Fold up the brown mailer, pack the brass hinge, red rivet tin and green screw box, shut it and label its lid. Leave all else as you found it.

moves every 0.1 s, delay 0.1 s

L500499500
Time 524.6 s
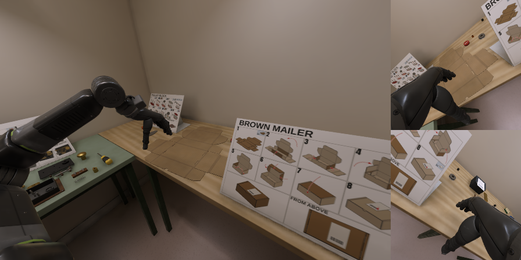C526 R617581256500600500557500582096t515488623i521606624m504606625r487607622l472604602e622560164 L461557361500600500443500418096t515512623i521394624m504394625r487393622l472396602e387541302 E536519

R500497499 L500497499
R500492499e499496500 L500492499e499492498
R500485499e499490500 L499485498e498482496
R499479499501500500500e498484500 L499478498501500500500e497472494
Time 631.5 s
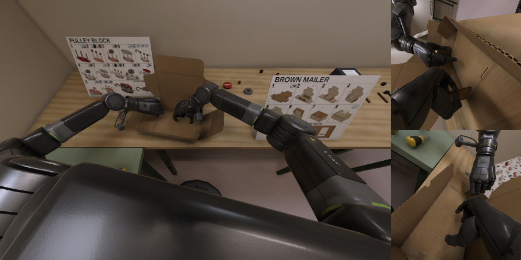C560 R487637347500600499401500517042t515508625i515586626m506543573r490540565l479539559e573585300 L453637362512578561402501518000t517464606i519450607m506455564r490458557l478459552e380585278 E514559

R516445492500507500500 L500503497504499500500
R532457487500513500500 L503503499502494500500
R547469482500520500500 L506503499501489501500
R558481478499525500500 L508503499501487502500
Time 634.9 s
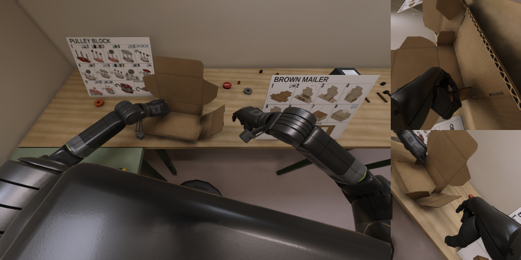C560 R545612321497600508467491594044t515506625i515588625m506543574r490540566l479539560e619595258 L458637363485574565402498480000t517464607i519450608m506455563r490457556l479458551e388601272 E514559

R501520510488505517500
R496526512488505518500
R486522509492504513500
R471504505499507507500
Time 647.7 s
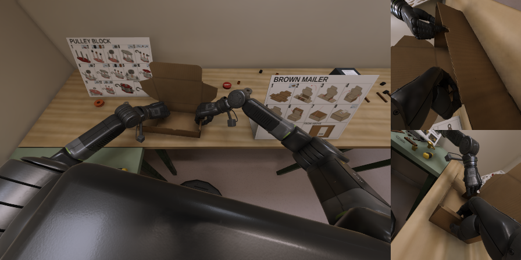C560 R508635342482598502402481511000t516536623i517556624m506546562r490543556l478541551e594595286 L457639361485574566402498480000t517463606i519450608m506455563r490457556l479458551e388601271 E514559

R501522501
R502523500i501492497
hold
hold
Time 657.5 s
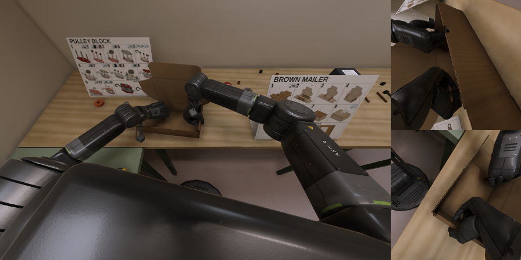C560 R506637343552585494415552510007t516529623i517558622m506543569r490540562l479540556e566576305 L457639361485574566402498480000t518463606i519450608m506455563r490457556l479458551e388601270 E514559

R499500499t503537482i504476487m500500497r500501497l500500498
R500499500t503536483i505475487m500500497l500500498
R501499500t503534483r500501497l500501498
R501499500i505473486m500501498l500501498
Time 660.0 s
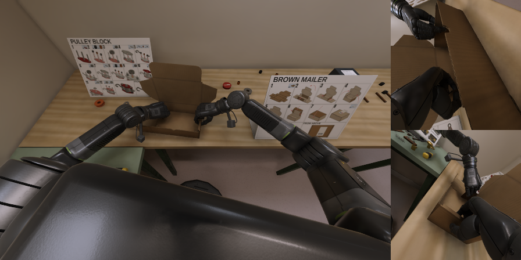C560 R507636344480598504403480511000t516537623i516556623m507546561r489543556l478542551e594595287 L457639362485574566402498480000t518463607i519450608m506455563r490457556l479458551e388601272 E514559

hold
Rt500509498i501495498
R503523500t500508498i501496498
Rt500507498i501497499
hold
Ri500498499
hold
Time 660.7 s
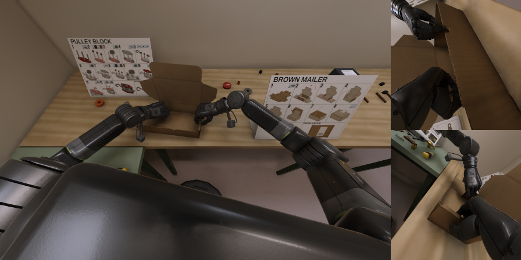C560 R507636344480598505403480511001t517535623i517556623m507546560r489543556l478542551e594595287 L457639362485574566402498480000t518463606i519450608m506455563r490457556l479458551e388601272 E514559

Rt500507498i500498499
hold
hold
R504524500
hold
R504525500
R504526500t499507498
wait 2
R504518499497500501500t500504499i500499500m500500502
R504510499497500503500t500501500i500501500m500500501
R503502499497500504500t500499500
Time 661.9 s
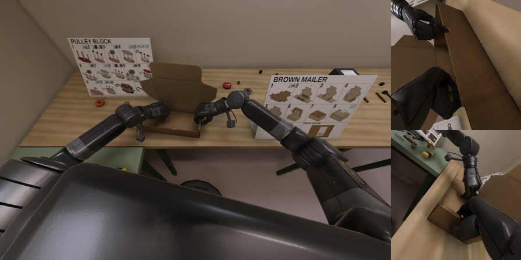C560 R507636344480598505403479510002t517534623i517556623m507546560r489543556l478542551e594595287 L457639362485574566402498480000t518463606i519450608m506455563r490457556l479458551e388601272 E514559

R501495500498501501500t500498500i500501500
R494495500497501488500t500497500i500502500
R487497501496500473500t500496500i500503500r500500501
R485502502495500464500t499493500i499508501m500501503r500498504l501498503
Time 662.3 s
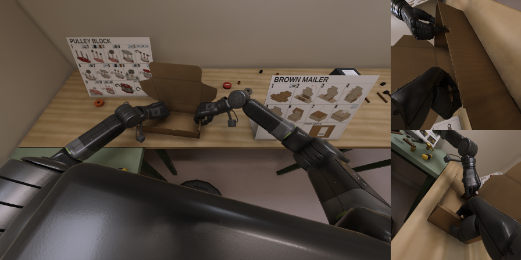C560 R507635342483599502402483512005t516532623i517558623m507546561r489543556l478542551e593594287 L457639361485574566402498480000t518463606i519450608m506455563r490457556l479458551e388601270 E514559

R490505503495500462500t499494501i499510502m500498507r500499504l500499503
R494506502495500462500t499496500i499510502m500499507r500498507l501498506
R497506501496500465500i499508501m500498508l500500504e445471525
R499503501498500477500t499499500m500499507r500500504
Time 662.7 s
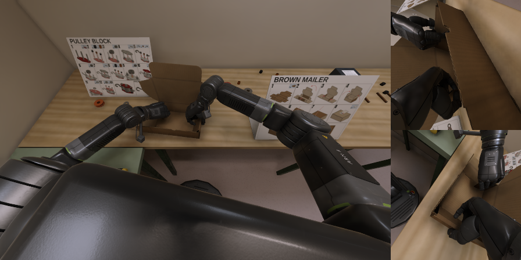C560 R505637343533594495406534511019t515523624i515569625m507545567r490541560l478540555e576581302 L457639361485574566402498480000t518463606i519450608m506455563r490457556l479458551e388601270 E514559

Rr500500502l500500502
Rt500508499i500495499r500500502l501499502
R500500500t501518497i502484497m500500498r500500499l501499500
Rt502528492i504473492m500500497r500500497l501501498
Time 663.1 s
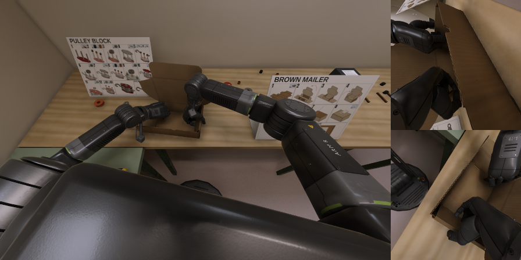C560 R505637343552585494415552510023t515520624i515573625m507543574r490540565l478540558e566576305 L457639361485574566402498480000t518463606i519450608m506455563r490457556l479458551e388601270 E514559

Rt502531490i504473490m500500497l501501497
Rt501522493i501488496m500500497r500500497
Rt500515496i500498500m500500497r500500497l500500498
R498500499t501517495i501496499m500500497l500500498
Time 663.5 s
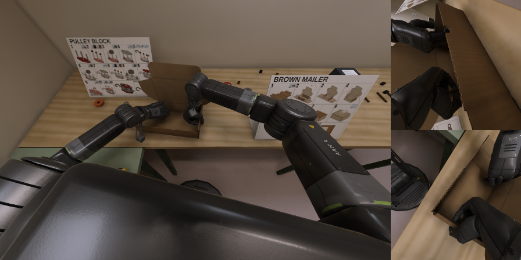C560 R506637343552585494415552510003t516531622i517554621m507543570r490540562l479540556e566576306 L457639361485574566402498480000t518463606i519450608m506455563r490457556l479458551e388601270 E514559

R498499497500501500500t501520494m500500497r500501497l500500498
R499499497i501493498m500500497l500501498
R500499498499501499500m500500497r500501497l500501498
R501499499t502517494i501491497m500500497l500501498
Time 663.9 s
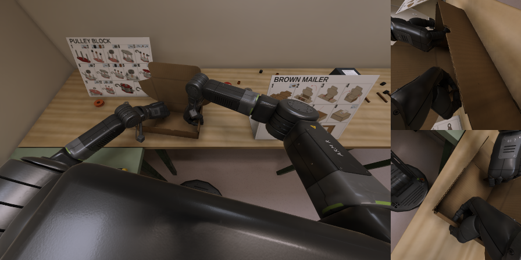C560 R506636342551586494415551512002t516533622i517557622m507544566r490541559l478541553e568576305 L457639361485574566402498480000t518463606i519450608m506455563r490457556l479458551e388601270 E514559

R502499499i501490496m500501498r500501498l500501498
R502498499500500499500
R503498499
hold
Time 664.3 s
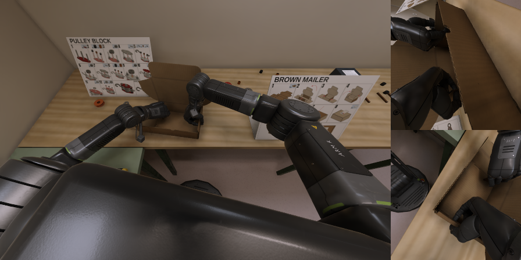C560 R506636341550586493415551511002t516535622i516558622m507544563r490542556l478542551e569576305 L457639361485574566402498480000t518463606i519450608m506455563r490457556l479458551e388601270 E514559

hold
Rt502513495i502488496r500501500
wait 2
R505498500502500515500t503511496i502491497m500501499
R507496499504500532500t502507498i501494499
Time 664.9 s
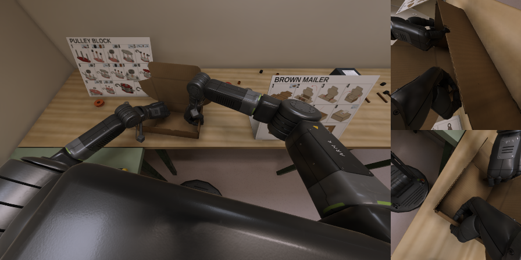C560 R507635341550586493415551511001t515536622i516559622m507545563r490543556l478542551e570576305 L457639361485574566402498480000t518463606i519450608m506455563r490457556l479458551e388601270 E514559

R509495499506501542500t501504499i500498500
R508496499506501540500t501504500i501493499
R506501500504501527500t501502500i501493498
R502506500i501493498
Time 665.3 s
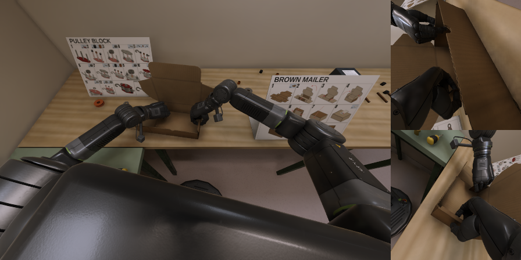C560 R507635341504600499401504514000t516538621i516560624m507545562r490543556l478542551e590588293 L457639361485574566402498480000t518463606i519450608m506455563r490457556l479458551e388601270 E514559

R500510500t500501500
R501513500500500500500i500495499
R502517500i500497500
R503520500t499504500
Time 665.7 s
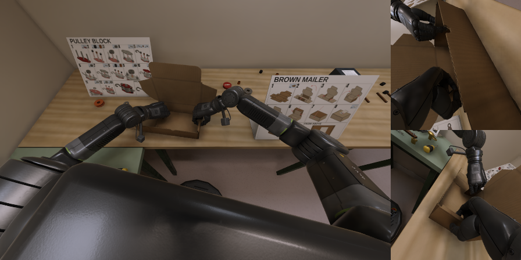C560 R507636342493600501401493514000t517536622i516557623m507546560r490543556l478542551e592591290 L457639361485574566402498480000t518463606i519450608m506455563r490457556l479458551e388601271 E514559

R504520499t499504499
hold
hold
R505521499t499505499
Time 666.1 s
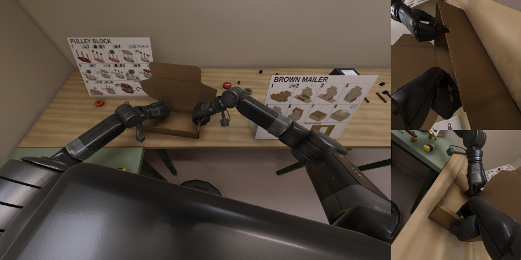C560 R506636343493600503401492514002t516534623i516556624m507545558r490543556l478542551e592592290 L457639362485574566402498480000t518463606i519450608m506455563r490457556l479458551e388601271 E514559

R505522499i500500499m499500504
R505523499t499504499m499500505
R506525499i500501500l501500501
hold
Rm500500506
Rl500499500
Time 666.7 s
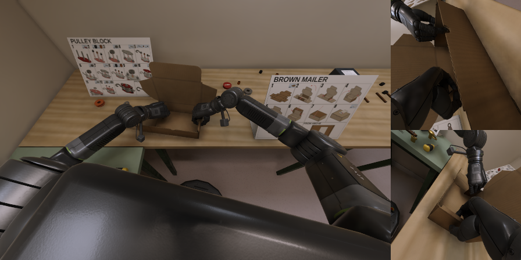C560 R506637343493600504401492513003t516533624i516557623m506545558r490543556l478542551e592592291 L457639362485574566402498480000t518463606i519450608m506455563r490457556l479458551e389601272 E514559

Rr500500501
hold
Rl501500501
R501501502500500500500 L501500502500500500500
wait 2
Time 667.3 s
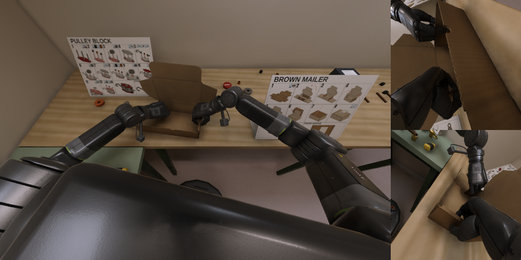C560 R506636343494600504401494513003t516533624i516557623m506545561r490543557l479541552e592591290 L457639362485574566402498480000t518463606i519450608m506455563r490457556l479458551e388601271 E514559

hold
R501503499
R501505499499500501500
R502516497497500502500
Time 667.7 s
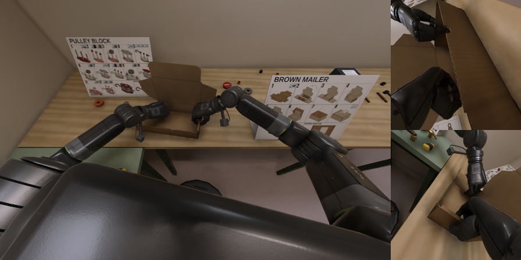C560 R506636343493600504401493513003t516534623i516557623m506545562r490543557l479541552e592592290 L457639361485574566402498480000t518463607i519450608m506455563r490457556l479458551e388601270 E514559

R503527495496500502500
R504528495m500499504
R505528495 L502501500
hold
